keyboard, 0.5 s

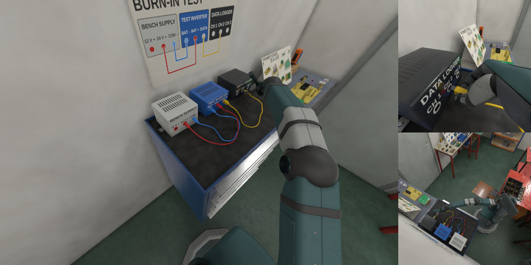R 279 433 668, -43 75 50, 76 0 65, 4, tips 16 34 124, 16 61 125, 7 45 63. Base. Head 55 50. Camera 1441, 0 77 64, 100 0 0

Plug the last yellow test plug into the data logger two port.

> a4 w5 q1 x4 index 1 -1 -1
